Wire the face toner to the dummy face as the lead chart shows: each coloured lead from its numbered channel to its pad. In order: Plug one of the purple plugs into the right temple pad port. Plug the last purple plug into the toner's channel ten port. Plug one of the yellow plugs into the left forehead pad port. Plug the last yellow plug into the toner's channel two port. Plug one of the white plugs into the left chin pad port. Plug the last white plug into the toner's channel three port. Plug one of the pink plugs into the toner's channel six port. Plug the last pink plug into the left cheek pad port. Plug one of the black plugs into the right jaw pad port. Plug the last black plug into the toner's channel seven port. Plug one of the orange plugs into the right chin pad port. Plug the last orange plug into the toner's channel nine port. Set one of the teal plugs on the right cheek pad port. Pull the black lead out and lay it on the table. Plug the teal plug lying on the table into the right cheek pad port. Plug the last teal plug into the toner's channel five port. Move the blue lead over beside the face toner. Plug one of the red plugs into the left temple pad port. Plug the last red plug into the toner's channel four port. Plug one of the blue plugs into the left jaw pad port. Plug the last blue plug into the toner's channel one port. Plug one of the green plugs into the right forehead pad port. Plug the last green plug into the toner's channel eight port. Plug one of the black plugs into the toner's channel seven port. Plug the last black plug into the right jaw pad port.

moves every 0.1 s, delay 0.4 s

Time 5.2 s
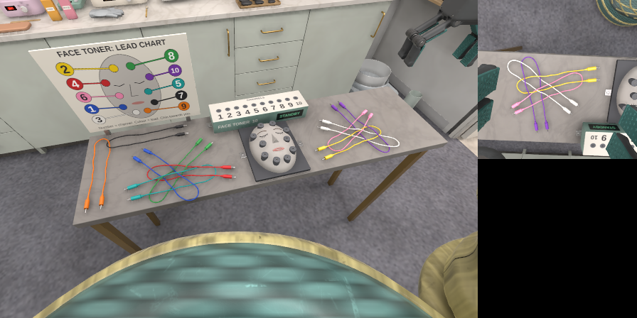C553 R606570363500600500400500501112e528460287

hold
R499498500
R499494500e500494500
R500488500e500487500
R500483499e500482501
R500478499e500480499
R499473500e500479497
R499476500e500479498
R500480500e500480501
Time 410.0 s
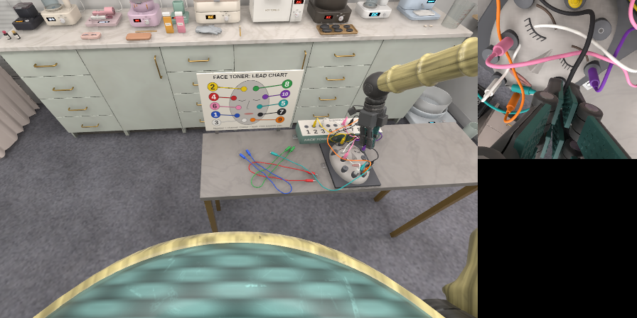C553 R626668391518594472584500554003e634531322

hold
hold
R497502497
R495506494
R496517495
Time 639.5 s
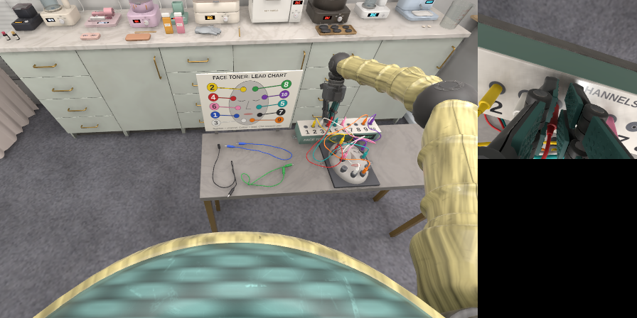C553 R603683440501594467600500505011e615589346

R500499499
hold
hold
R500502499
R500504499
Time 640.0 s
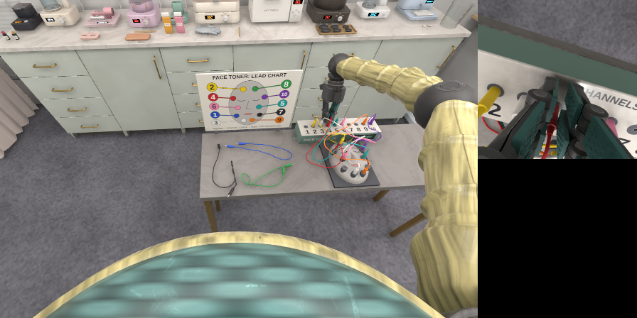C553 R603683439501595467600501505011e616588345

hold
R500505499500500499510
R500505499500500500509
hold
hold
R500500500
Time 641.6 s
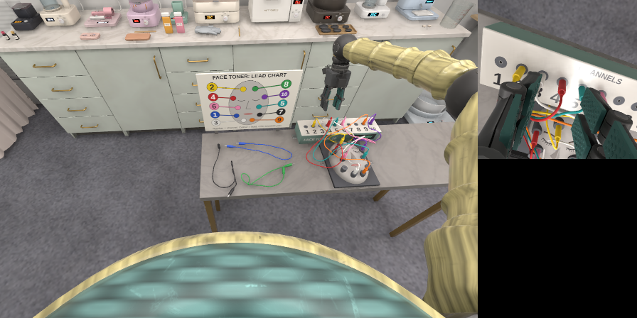C553 R598660439503598482599499511044e631572336

R474487483515490506500
R474489483515490506500
R473492483515490506500
R473494484515490507500
R473495484515491508500e519510477
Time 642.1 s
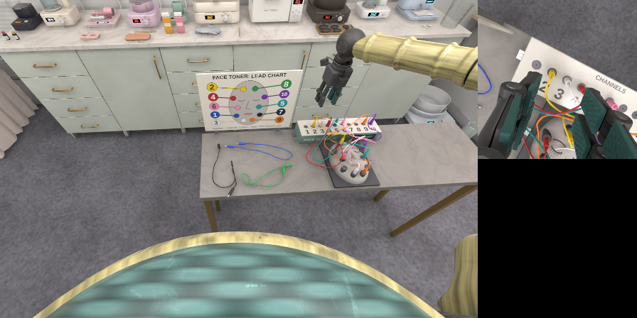C553 R587649431498599510597499525044e646566322

R473496484515491508500e517514479
R474497484514490508500
R474498485514490509500
R474500485514490510500
R474501486514490510500
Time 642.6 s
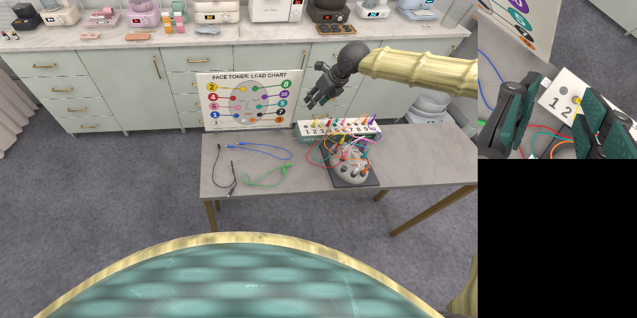C553 R573644422483591537591500542044e656567309

R475503487513490511500
R474505488512490511500
R474507489512490511500
R473508490512489512500
R472511492511488512500
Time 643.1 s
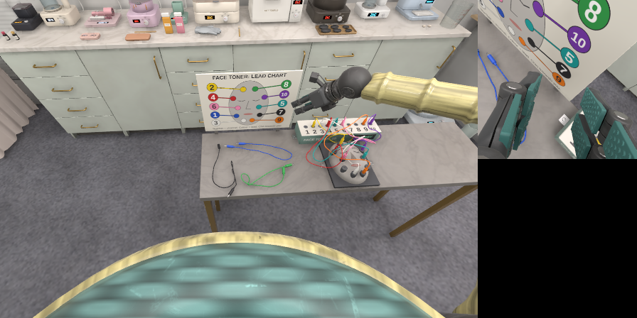C553 R558643414462575554581499558044e663574300

R470513493510488511500
R477512496506491507500e492501513
R486508499502495503500e493494512
R489506499501496501500e492485514
R487506498500496501500e486473521
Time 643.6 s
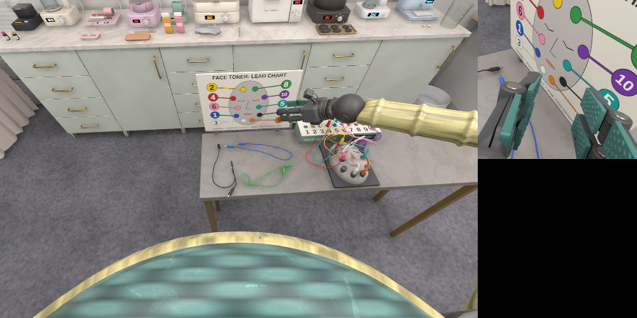C553 R542647408435549558566500575044e664582299

R490505500500497501500
R493505502501497500500e480458524
R493507500500497499500e480464522
R493503501500497500500e483474517
R492504500500497500500e486484514
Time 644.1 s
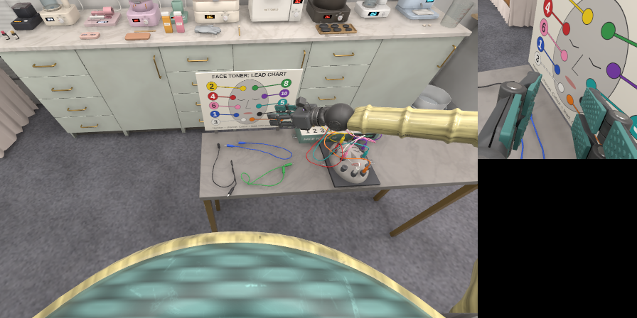C553 R535651407427543553559500581044e659576306

R491504500500497500500e488490512
R487507500500495500500e484492516
R473517501500489500500e467492532
R460527502500484500500e453495544
R454534503500483500500e443499548
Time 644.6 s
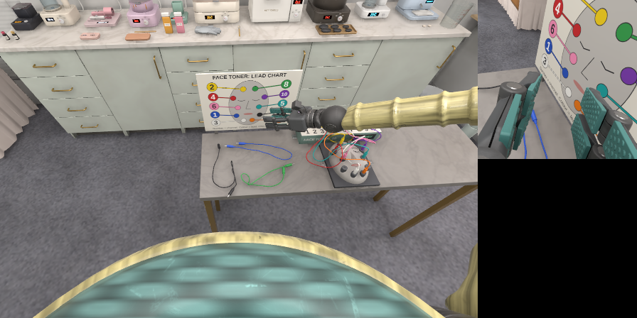C553 R531653408424542549554500584044e649560317

R457537504500483500500e439504546
R462538504500486500500
R467540505500490500500
R473540505500494500500
R478536505500497499500
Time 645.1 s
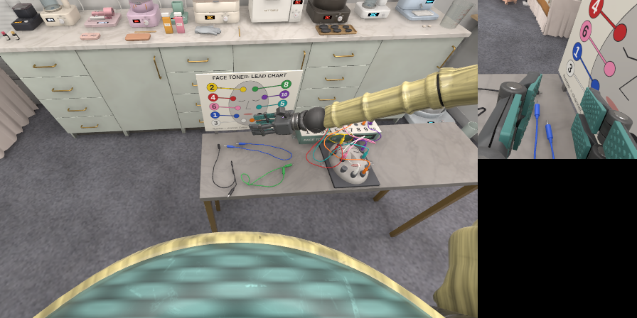C553 R513666409414542528531500595044e624558339

R484527503501499499500
R490519501
R496510500
hold
hold
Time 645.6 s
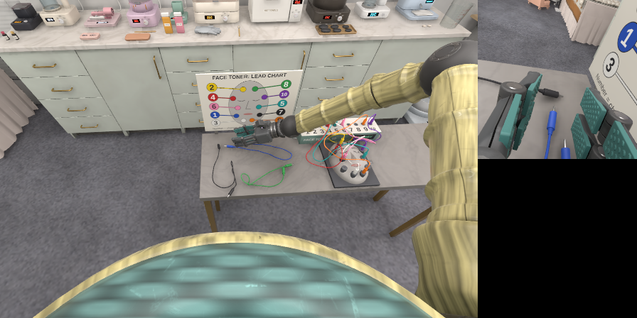C553 R498686412410542515517501599044e607570350

hold
R496506503500500500482
R492512505500499500500
R492514505
R495511504
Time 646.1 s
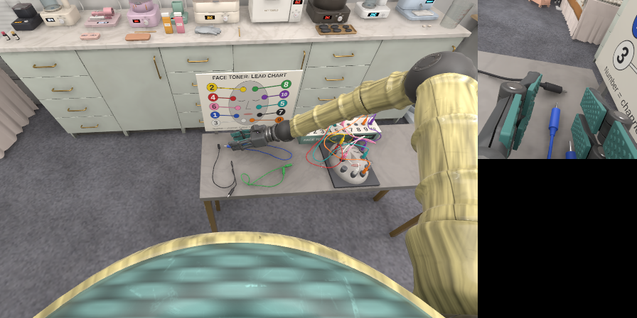C553 R496691412411542515517500599044e605575351

R498506501
R500502500500500500500
hold
hold
R499500499500500500485
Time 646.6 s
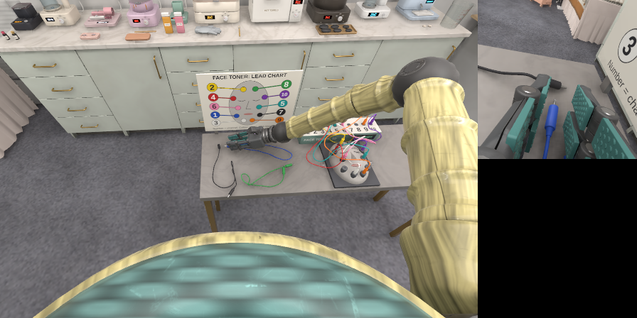C553 R493697414411542514516500599026e600580353

hold
hold
hold
R500500500500500500497
R500503500
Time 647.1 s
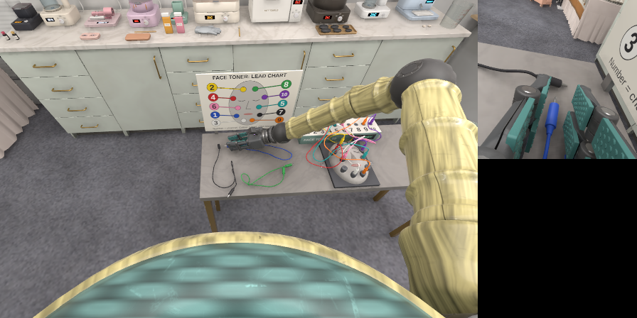C553 R493697414411542514516500599026e600580353

R500505500
R500506500
R499505500500500500494
R499503500500500500494
R499503500500500499494
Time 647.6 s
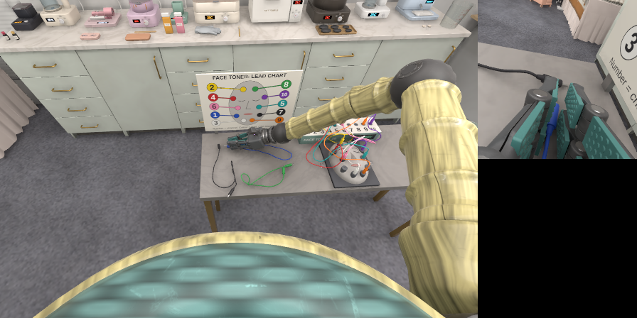C553 R493697415410542514516500599011e600581353

hold
hold
R503491500
R506477499
R510461497500498498500
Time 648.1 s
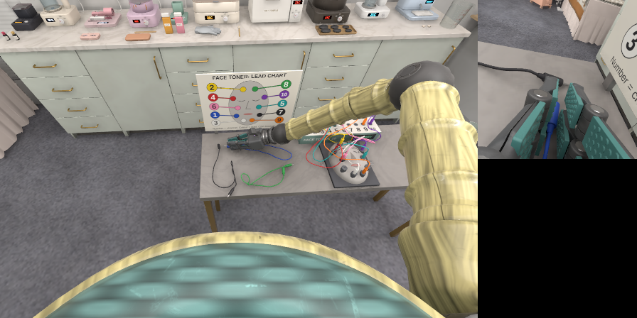C553 R493698414410542514515500599011e600581354

R512454494499496497500
R513451494499493494500
R513452493499490490500
R513456492499488488500
R513461491500487487500
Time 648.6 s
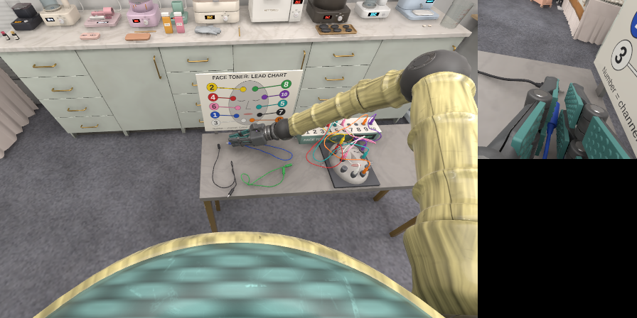C553 R496686413411544513514499599011e604566351

R515466491500487486500
R517470492501487486500e457444491
R520474491502486486500e460451489
R522476490502486486500
R524479489502487486500
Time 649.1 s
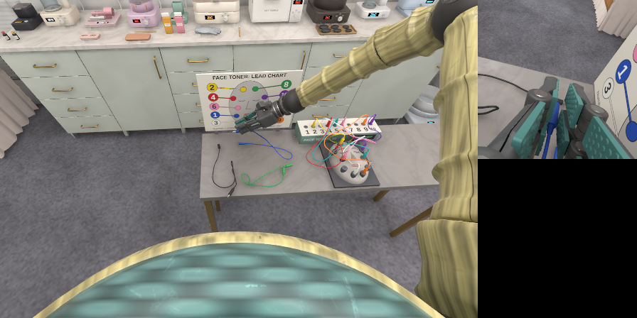C553 R503664409418558499498499600011e594537349

R526482488503487486500
R528485488504486487500
R529486488505486487500
R530488487505487487500
R531489487506487487500
